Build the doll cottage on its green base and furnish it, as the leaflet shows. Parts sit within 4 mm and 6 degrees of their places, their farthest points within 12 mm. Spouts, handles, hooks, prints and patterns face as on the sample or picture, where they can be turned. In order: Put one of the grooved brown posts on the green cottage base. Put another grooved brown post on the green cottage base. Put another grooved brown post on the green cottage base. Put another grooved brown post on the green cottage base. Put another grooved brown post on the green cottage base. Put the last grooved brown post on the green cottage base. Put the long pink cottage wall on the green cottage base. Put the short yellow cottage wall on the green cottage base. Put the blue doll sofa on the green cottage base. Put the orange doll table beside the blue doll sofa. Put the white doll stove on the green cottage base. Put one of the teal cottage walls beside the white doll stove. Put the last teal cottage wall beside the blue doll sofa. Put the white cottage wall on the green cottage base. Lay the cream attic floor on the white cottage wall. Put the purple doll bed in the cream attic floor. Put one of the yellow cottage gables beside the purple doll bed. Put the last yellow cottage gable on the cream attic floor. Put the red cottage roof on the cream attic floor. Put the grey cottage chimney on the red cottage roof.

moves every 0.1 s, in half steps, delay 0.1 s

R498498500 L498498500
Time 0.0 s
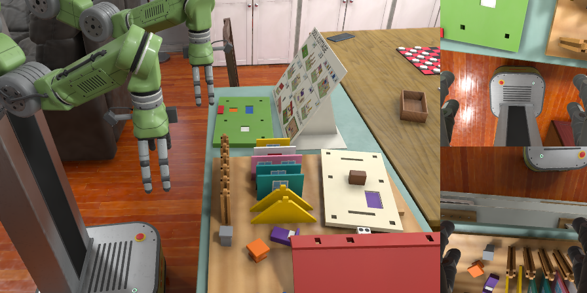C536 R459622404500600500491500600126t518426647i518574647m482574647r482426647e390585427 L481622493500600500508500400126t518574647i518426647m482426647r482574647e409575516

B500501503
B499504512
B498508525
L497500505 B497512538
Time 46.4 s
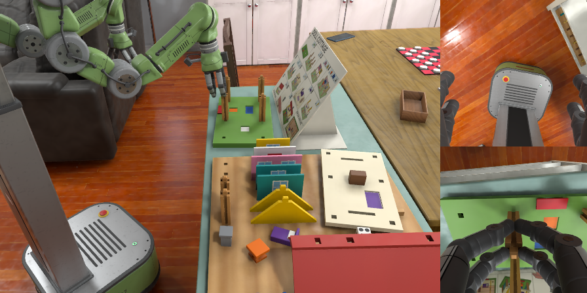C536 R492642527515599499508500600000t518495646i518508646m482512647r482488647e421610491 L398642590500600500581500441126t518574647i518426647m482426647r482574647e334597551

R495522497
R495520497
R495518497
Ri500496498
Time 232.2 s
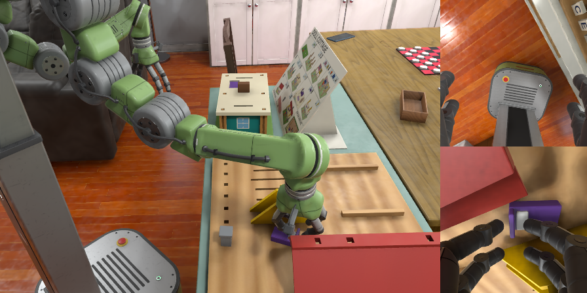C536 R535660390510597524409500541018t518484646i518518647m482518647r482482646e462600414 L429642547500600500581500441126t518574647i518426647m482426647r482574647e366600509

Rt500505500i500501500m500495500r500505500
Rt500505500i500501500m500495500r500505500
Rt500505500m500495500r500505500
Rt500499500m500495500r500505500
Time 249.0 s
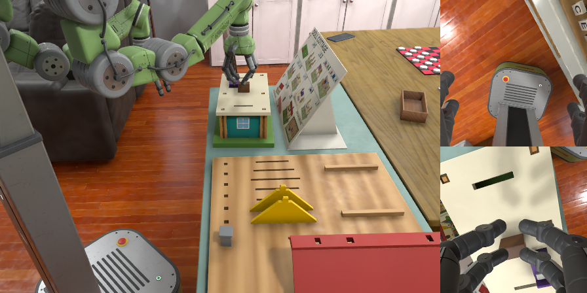C536 R511627513501600501409500541004t519489644i518509643m482509643r482491643e457589460 L429642547500600500581500441126t518574647i518426647m482426647r482574647e366601509

R523502368498544502500t500496502i500507503m500507503r500493503
R523500366498544502500m500505502r500495502
R523500366498544500500t500496502i500507503
R523502366496544501500
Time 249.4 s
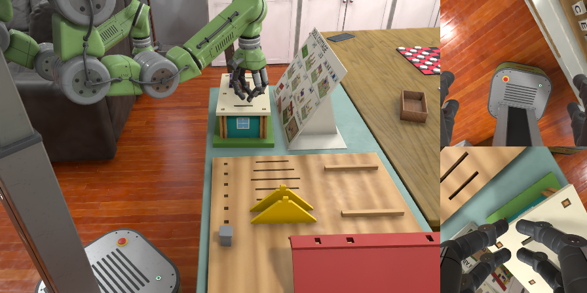C536 R516627484500600501427499568011t519486646i518513646m482513646r482486646e452591446 L429642547500600500581500441126t518574647i518426647m482426647r482574647e366601509

R522502364496544501500
R522500364498546500500
R523500366498546500500
R521502366498544500500
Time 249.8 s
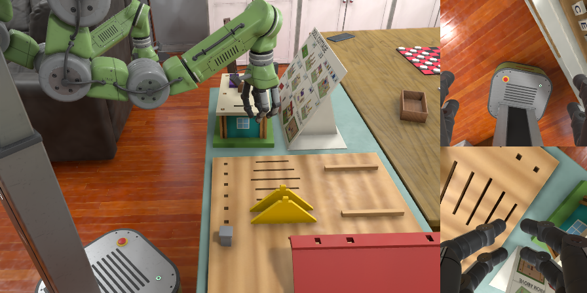C536 R521627455500600501454499589015t519484647i518516647m482515646r482485646e451591438 L429642547500600500581500441126t518574647i518426647m482426647r482574647e366601509

R521508366498544500500
R521518368498544500500
R521538378498540500500
R517554393498534500500
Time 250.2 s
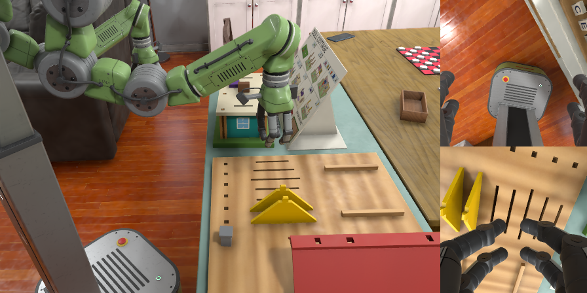C536 R526630427500600501485499599015t519484647i518516647m482515646r482485646e455594431 L429642547500600500581500441126t518574647i518426647m482426647r482574647e366601509

R512558423498526498500
R507554450498516498500
R502536475498508498500
R499518492
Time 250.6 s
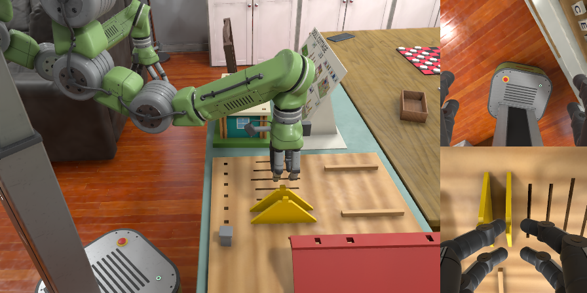C536 R529642412499600501501499600015t519484647i518516647m482515646r482485646e457601427 L429642547500600500581500441126t518574647i518426647m482426647r482574647e366601509

hold
hold
hold
hold
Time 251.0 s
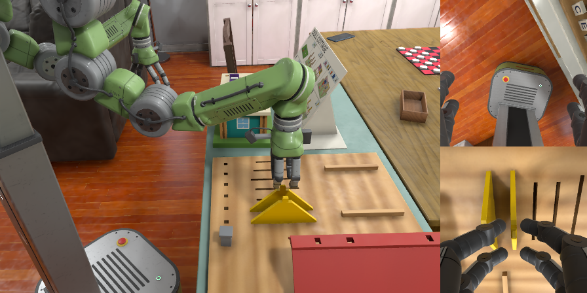C536 R529644412500600500502500600015t519484647i518516647m482515646r482485646e456602427 L429642547500600500581500441126t518574647i518426647m482426647r482574647e366601509

hold
hold
R496500501
hold
R496498501
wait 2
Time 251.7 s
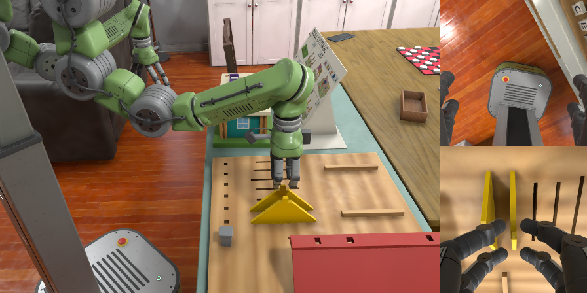C536 R529644412500600500502500600015t519484647i518516647m482515646r482485646e456602427 L429642547500600500581500441126t518574647i518426647m482426647r482574647e366601509

R498506500
R498514500
R498520500
R498526500
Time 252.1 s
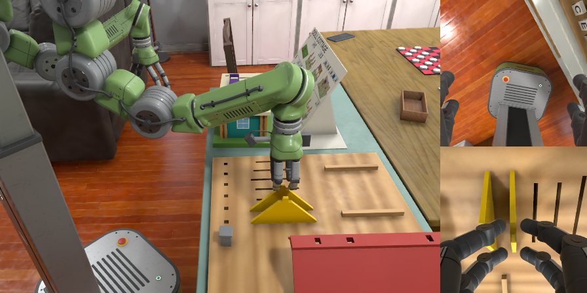C536 R529647412500600500502500600015t519484647i518516647m482515646r482485646e456604428 L429642547500600500581500441126t518574647i518426647m482426647r482574647e366601509

R498526500
R498522500
R498514500
R496508501
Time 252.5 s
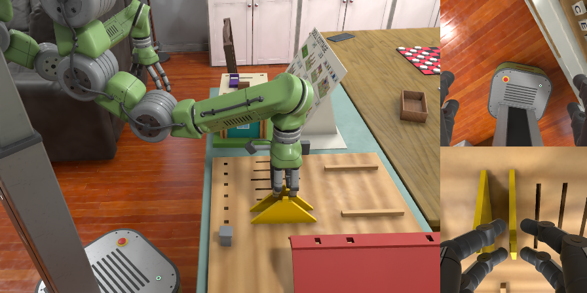C536 R529652412500600500502500600015t519484647i518516647m482515646r482485646e455606428 L429642547500600500581500441126t518574647i518426647m482426647r482574647e366601509

hold
R498500500
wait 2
Rt500503500i500497500m500498500r500502500
Rt500505500i500494500m500496500r500504500
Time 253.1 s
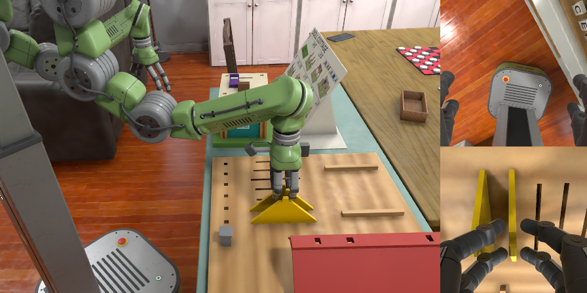C536 R529653412500600500502500600014t519485647i518515647m482515646r482485646e455606428 L429642547500600500581500441126t518574647i518426647m482426647r482574647e366601509

Rt500505500r500504500
Rt500505500i500494500m500496500r500504500
Ri500494500m500496500r500504500
Rt500500499i500499499m500496500r500505500
Rt500505498i500493497m500496498r500505498
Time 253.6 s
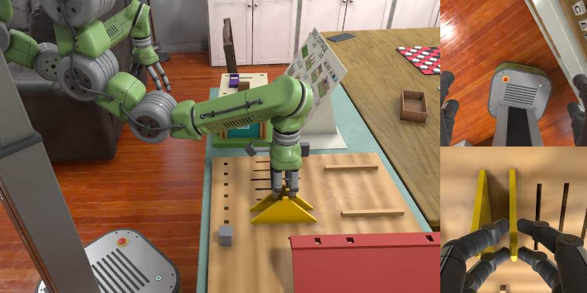C536 R529653412500600500502500600005t519489647i518511648m482510647r482489647e455606428 L429642547500600500581500441126t518574647i518426647m482426647r482574647e366601509

Rt500512495i500484492m500487494r500514493
Rt500517492i500476487m500479488r500522488
Rt500518491i500474485m500476487r500523487
Ri500474486m500477488r500522488
hold
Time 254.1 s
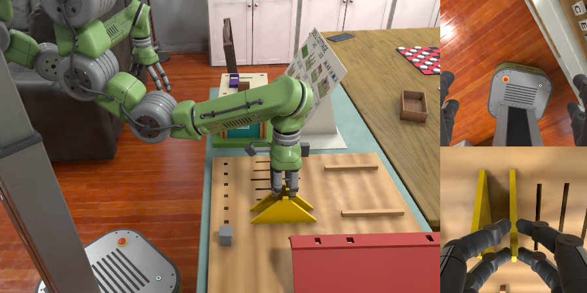C536 R529653412500600500502500600002t519491646i518509647m482509646r482491646e455606428 L429642547500600500581500441126t518574647i518426647m482426647r482574647e366601509

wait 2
R498492498
R498484500
R498464500
R499444504
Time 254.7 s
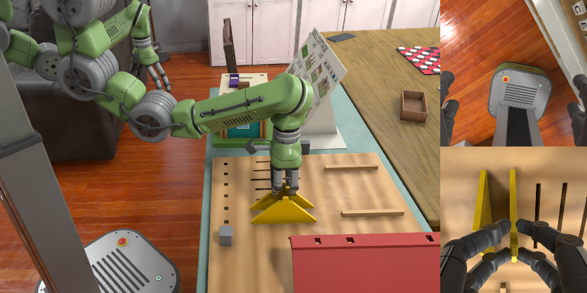C536 R529649412500600500502500600002t519491646i518509647m482509646r482491646e455605428 L429642547500600500581500441126t518574647i518426647m482426647r482574647e366601509

R509426517
R520416533
R537410556500502500500
R551410580
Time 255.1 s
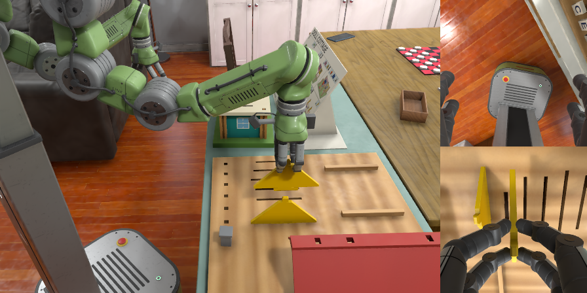C536 R534632420500600500502500600002t519491646i518509647m482509646r482491646e462595429 L429642547500600500581500441126t518574647i518426647m482426647r482574647e366601509

R559410601
R559410613500502500500
R554410618
R546410618
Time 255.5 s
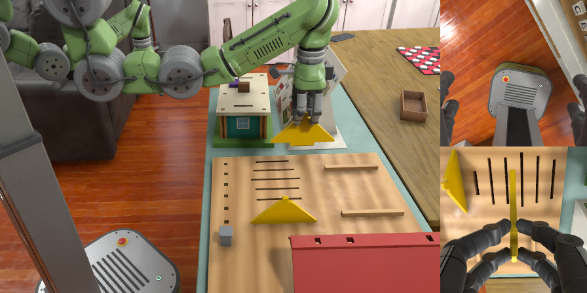C536 R547613443500600499504501600002t519491646i518509647m482509646r482491646e475578438 L429642547500600500581500441126t518574647i518426647m482426647r482574647e366601509

R535410618
R527412615502502500500
R517424615
R510438614502502498500
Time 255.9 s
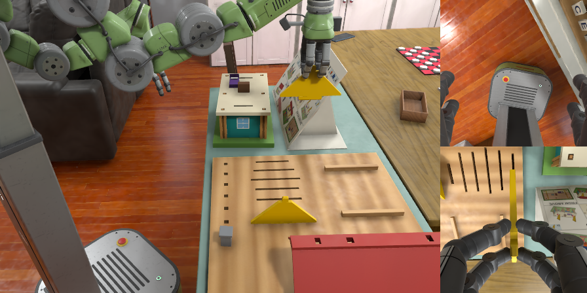C536 R554595469499600499505501600002t519491646i518509647m482509646r482491646e485559450 L429642547500600500581500441126t518574647i518426647m482426647r482574647e366601509

R502462613e514446556 Le502502502
R494480613
R484492613
R477500612502502500500
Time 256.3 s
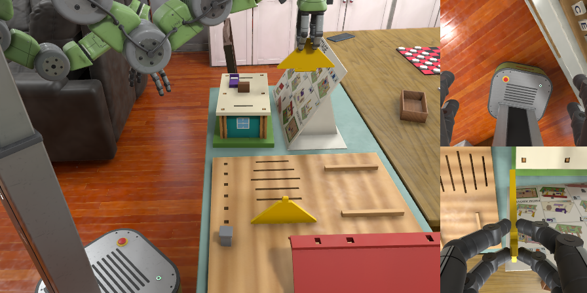C536 R553589494500600499505501600002t519491646i518509647m482509646r482491646e487551463 L429642547500600500581500441126t518574647i518426647m482426647r482574647e366601509

R469500609
R459500609502502498500
R448504607
R440512606e477504555 Le502502502
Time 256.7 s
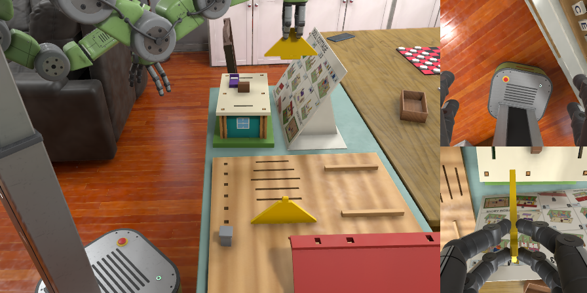C536 R545590518500600499507501600002t519491646i518509647m482509646r482491646e486552476 L429642547500600500581500441126t518574647i518426647m482426647r482574647e366601509

R432528606502502500500e471514554
R425548605e467526553
R420566600e463542551 Le502500502
R417578594
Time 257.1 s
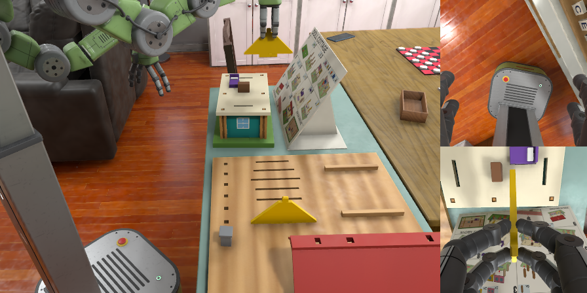C536 R530600542500600499508501600002t519491646i518509647m482509646r482491646e478556488 L429642547500600500581500441126t518574647i518426647m482426647r482574647e366601509

R423584579
R438580560502502500500
R460568536
R479550516
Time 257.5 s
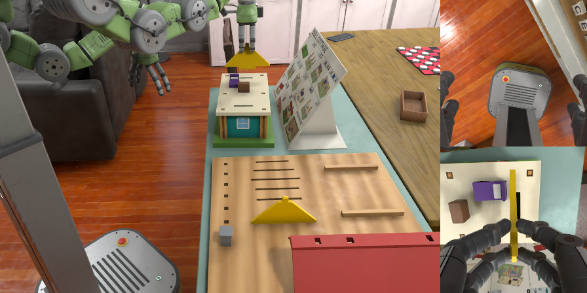C536 R516617556500600499509501600002t519491646i518509647m482509646r482491646e472567494 L429642547500600500581500441126t518574647i518426647m482426647r482574647e366601509

R492530503
R497514496
R499504496
hold
